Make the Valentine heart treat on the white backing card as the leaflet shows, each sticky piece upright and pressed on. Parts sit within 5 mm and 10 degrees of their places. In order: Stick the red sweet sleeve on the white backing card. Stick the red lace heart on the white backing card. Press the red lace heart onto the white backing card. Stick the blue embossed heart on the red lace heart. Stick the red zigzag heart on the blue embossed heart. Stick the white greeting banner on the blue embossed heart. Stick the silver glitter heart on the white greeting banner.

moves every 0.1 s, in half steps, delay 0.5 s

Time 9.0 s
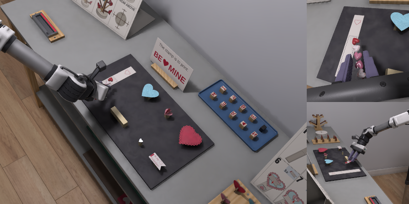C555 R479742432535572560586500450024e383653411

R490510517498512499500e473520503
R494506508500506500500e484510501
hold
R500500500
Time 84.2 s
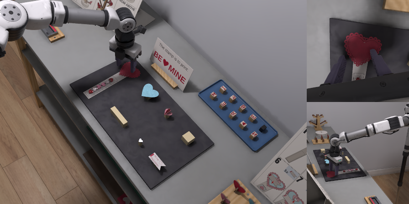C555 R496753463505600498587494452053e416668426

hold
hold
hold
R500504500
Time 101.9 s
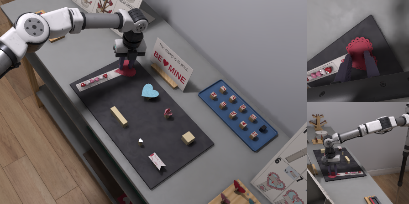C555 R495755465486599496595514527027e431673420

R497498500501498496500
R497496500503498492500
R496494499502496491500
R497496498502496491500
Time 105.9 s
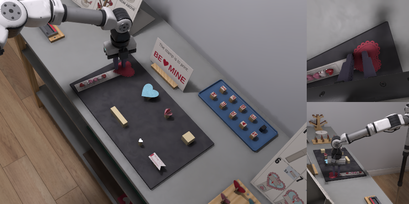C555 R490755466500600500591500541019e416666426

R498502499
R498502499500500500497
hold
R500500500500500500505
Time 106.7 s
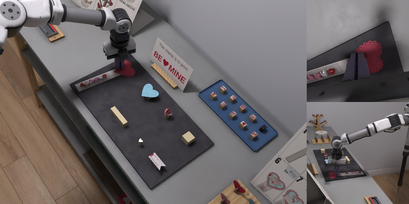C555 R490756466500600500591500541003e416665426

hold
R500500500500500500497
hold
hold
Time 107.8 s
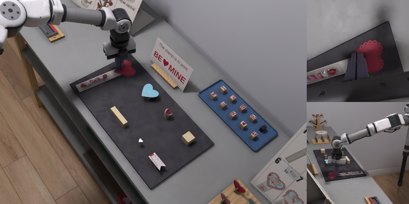C555 R490756466500600500591500541001e416665426

R500490500
R500490500
hold
hold
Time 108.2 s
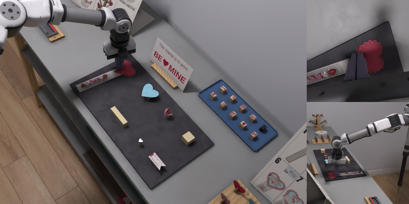C555 R490756466500600500591500541001e416665426

hold
R499504502505500494500
R500508500508498486500
R497506500510498480500
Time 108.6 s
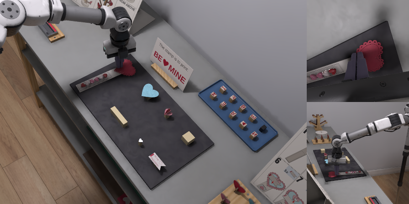C555 R490754466500600500591500541001e415664426

R500504500511500476500
R500502500511500476500
R500500500509500477500
R500500500508500479500
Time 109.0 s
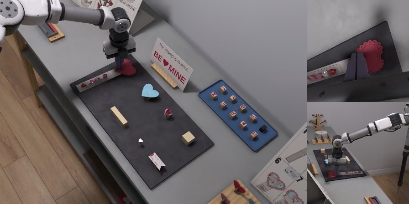C555 R490755466503600502591497541001e414664426

R500502500509500482500
R500500500506500485500
R500500500505500486500
R500500500
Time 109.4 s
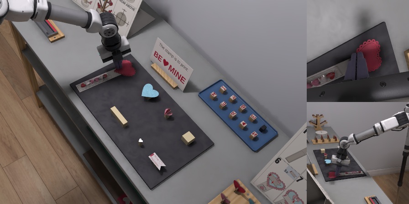C555 R490755466519598509589479541000e404660428

hold
hold
hold
R500500500
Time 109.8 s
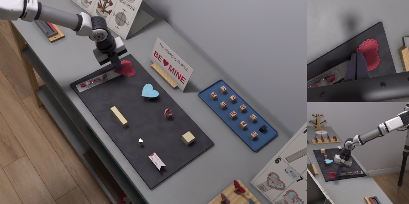C555 R490755466531594514585466539001e398658428

R500496500
R500492500
R500490500
hold
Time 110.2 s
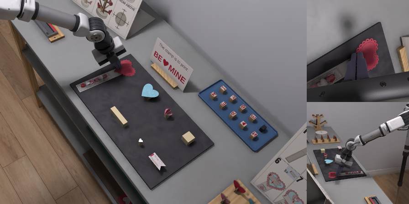C555 R489755466533593515584463539001e396658428

R500498500
hold
hold
R500484500501498498500
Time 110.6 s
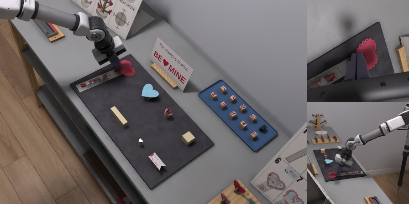C555 R490754466533593515585463539001e396657428

R500468500502494497500e487486498
R501454498505486494500e478480496
R503448500504482491500e476478495
R503454500503484492500e481482496
R503468500502488497500e490490497
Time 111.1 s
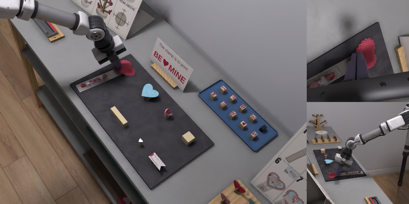C555 R489753466533593515585463539001e395657428

hold
hold
R500500500
hold
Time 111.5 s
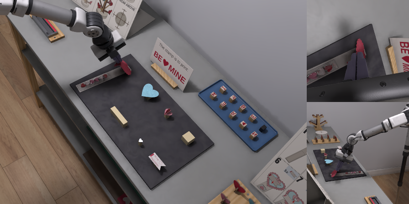C555 R490744466536591521579458545001e392652427

R503500502
R516506509
R528512516
R529516519
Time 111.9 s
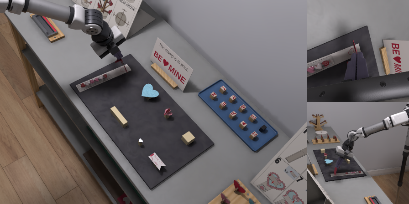C555 R490740466536590524576457549001e390651427

R522516514
R506514505500500500500
R494512495498500503500
R484510491495500506500
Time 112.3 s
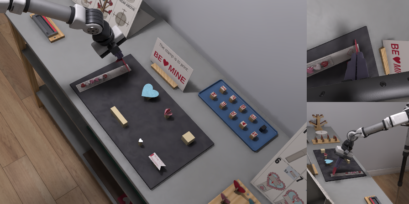C555 R491741466536590524576457549001e391652427

R483510490493500510500
R483514490492500514500
R483514490491500516500
R484516491491500516500
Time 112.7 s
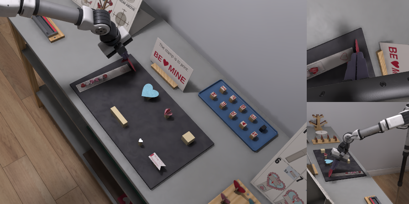C555 R496744469536590523576457549001e396656428

R486516492490500517500
R490518490489500519500
R489518492489500519500
R490520493487500520500
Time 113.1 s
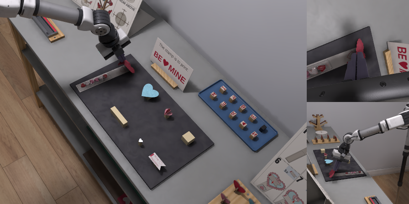C555 R492746467530594519579465551001e397657428

R492518497487500520500
R497516498488500516500
R498512499492500511500
R498508499496500509500
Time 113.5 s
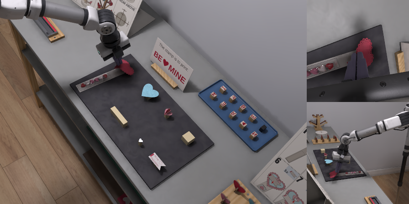C555 R489750465518598512582479553001e401659428

R500506500498500506500
R500504500
hold
hold
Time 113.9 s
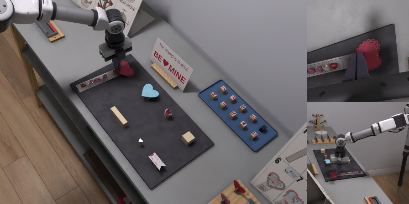C555 R488754464504600503584495554001e408664427

hold
R500502500498500503500
R500504500496500505500
R503506500495500506500
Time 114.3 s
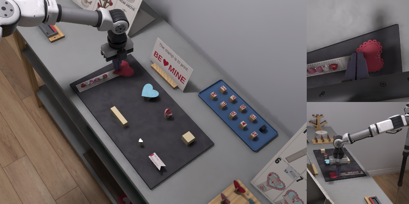C555 R488755464500600500584500554001e411666427

R500504500496500505500
R500506500498500503500
hold
hold
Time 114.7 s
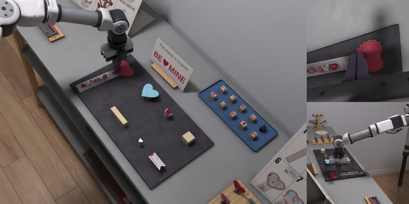C555 R488755464499600500584501554001e412666427

hold
hold
R500502500502500497500
R498498499505500494500
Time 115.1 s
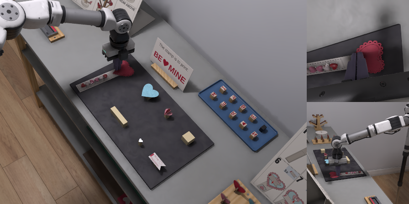C555 R488756464496600497584505554001e415668426

R498494499505500494500
R500492500
R502494501501500498500
hold
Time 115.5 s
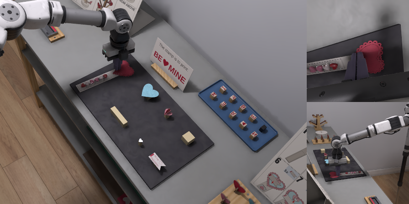C555 R488756464495600497584506554001e415668426

hold
R500502500
R500504500
R500506500
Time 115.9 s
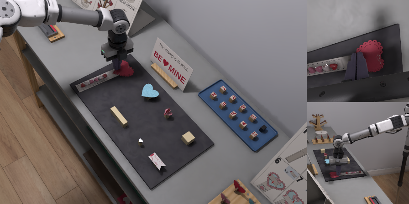C555 R488755464499600500584501554001e412666427

R500506500500500500514
hold
hold
hold
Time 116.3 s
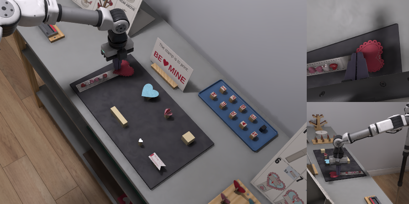C555 R488755464499600500584501554001e412666427

hold
hold
R500486500501502498500
R500472500504506498509
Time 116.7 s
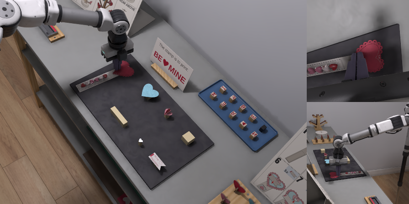C555 R488755464499600500584501554003e412666427

R502462501508514499500
R503464500514522498518
R506464499518528496500
R509464494521530495517
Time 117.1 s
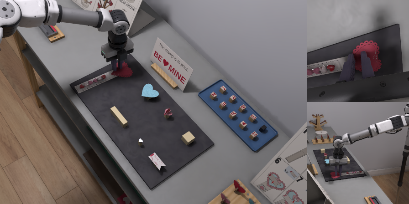C555 R488756464499600500584501554015e412666427

R517468487521530495500
R522474484520530497509
R524482481520530497500
R527488477520532497509e497488498
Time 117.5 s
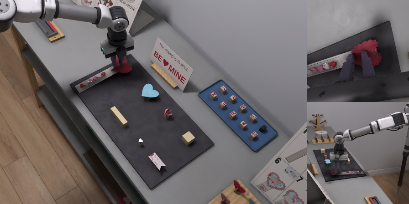C555 R488749464501600506589497545024e409661427

R529494474521532495500e492504504
R531498475521530495509e492510504
R531500475521530495500e499504502
R531498475521530495508
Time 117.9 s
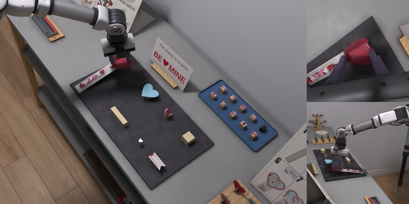C555 R491742462507598520597489523050e407653425

R529498474521532495500e499504502
R529500474520532497509e496516505
R529500474520530497500e500512503
R532498474521530495500
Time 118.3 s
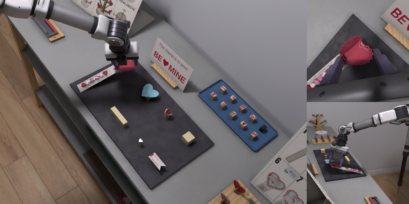C555 R497740457515593532599485498068e406652425

R529500474521532495500
R529500474521532495500
R529502474521530495500
R529504474521530495500
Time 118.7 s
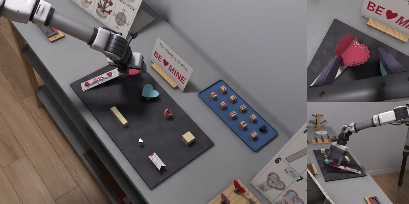C555 R504740451526587541595484473085e406653426

R527504473520530497500
R527502473518530496500
R526502475518528496500e507506500
R523504479517524497500e507506500
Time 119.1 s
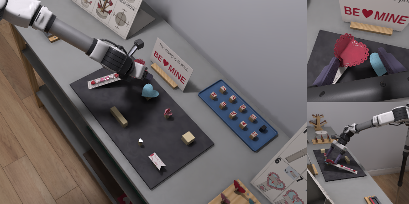C555 R510740446539579547586488450085e407653425

R521502481511518498500e510508500
R516502485507510498500e507508500
R509502492
R502502497
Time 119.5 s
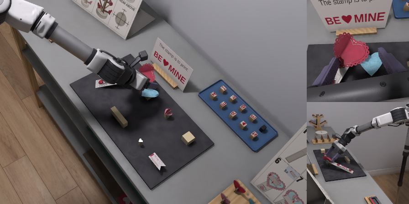C555 R517741440551571548572494431085e409655426

hold
hold
R498500506
R496500509497496500500
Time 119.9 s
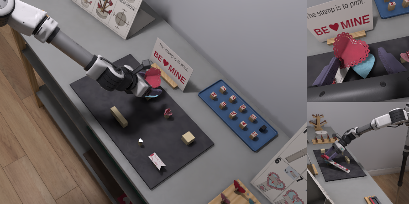C555 R521741436559566547562500421085e411656425

R492500514494492498500
R491498518495490496500
R490500520495490496500
R492500521494490498500
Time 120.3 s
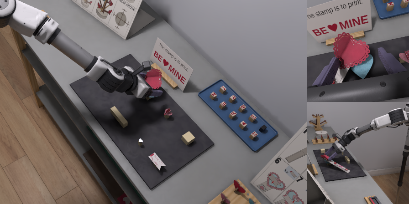C555 R521741435559566547562500421085e411657425

R492500521494488498500
R490500520495488496500
R490500520494488498500e494498501
R490502520494490498500e498494499
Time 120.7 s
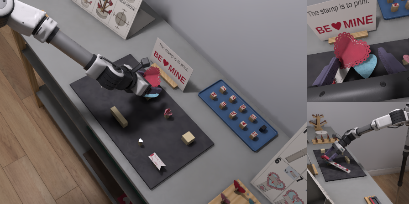C555 R520741438558566547565497424085e409657426

R491502518494490498500e497500500
R490502520496488499500
R490502520496488499500
R490504520496488499500
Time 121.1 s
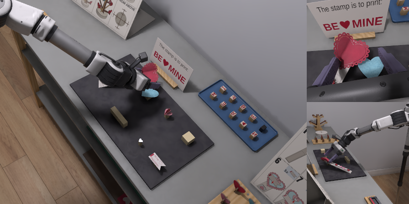C555 R518741443555567549571493430085e407659427

R489506519494488498500
R490506517494488498500
R491506518494488501500
R491504518494490501500
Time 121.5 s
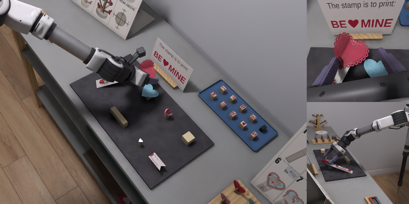C555 R516742447552569551577489437085e407658427

R491504516496490499500
R492504514496492499500
R494504511497494500500
hold
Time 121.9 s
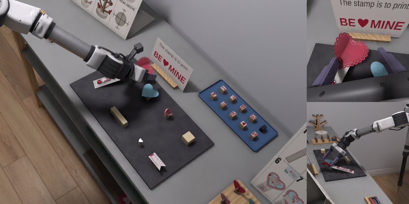C555 R514743451548570552582486444085e406660427

R499502502500498500500
hold
hold
hold
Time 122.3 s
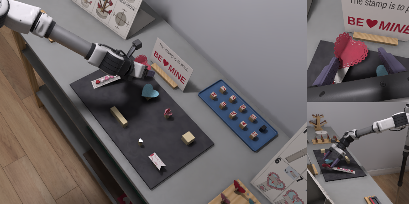C555 R512744454544572553586484451085e405661428

R496502502497498500500
R492504507497496500491e501494498
R486506512497492500500
R484506515497492500484
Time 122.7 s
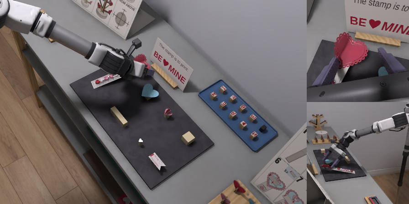C555 R511744455543572554586484452085e405661428

R481506516496492499500
R479508515496490499489
R478510513494490501500
R479512512495492504493
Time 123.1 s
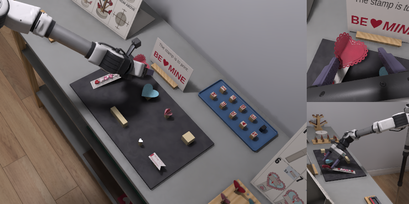C555 R511745456542573553587483454085e405661428

R477512511495492504500
R477514508496494505491
R476514505497494508500
R474514501496494509490
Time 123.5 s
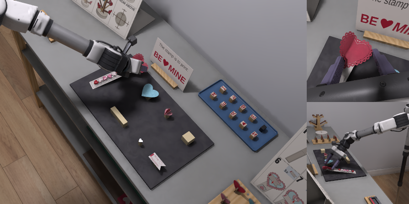C555 R507746459539575554590482460060e403662428

R473514500494496508500
R474516498494498508492
R475516497495498506500
R478514496495498506497e498492499
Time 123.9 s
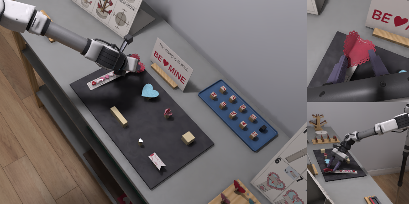C555 R502749461534577553592483466044e401662428

R484510498496500505500e498492499
R491504498498500503500
R494504498
hold
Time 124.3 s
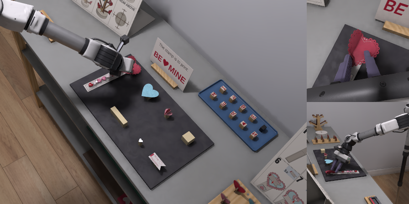C555 R496752462528581551594487470026e400662429

hold
hold
R502500501503500512500
R503502500508500523500
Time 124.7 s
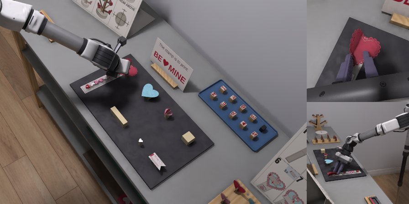C555 R493754461525583549595490470023e400661428

R502502497510500527500
R501502498508500526500
hold
R499504502501500506500
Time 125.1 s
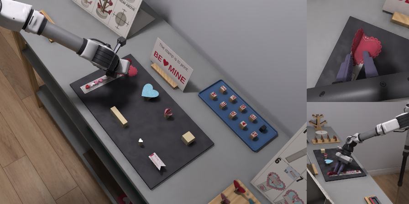C555 R492754461524584549595490471023e400661428

hold
hold
hold
R497504500500500500506
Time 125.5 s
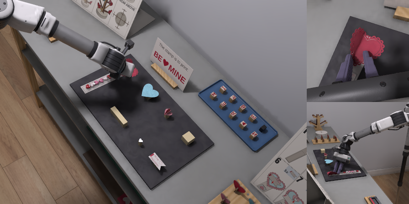C555 R493754461509584554595508470023e410660426

R496504502500500500512
R493504502
R492504504500500500518
R493504502
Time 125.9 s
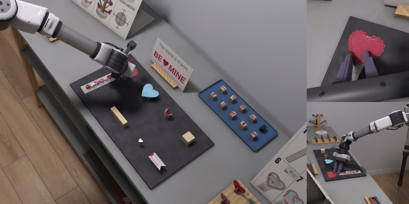C555 R493754461507583555595511470024e411660426

R493504502499500502514
R492506501
R492506501
R492506501
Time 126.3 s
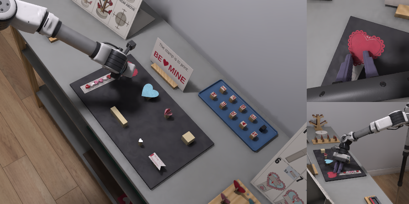C555 R492754461508583555595511470024e410660426

R493506502
hold
hold
hold
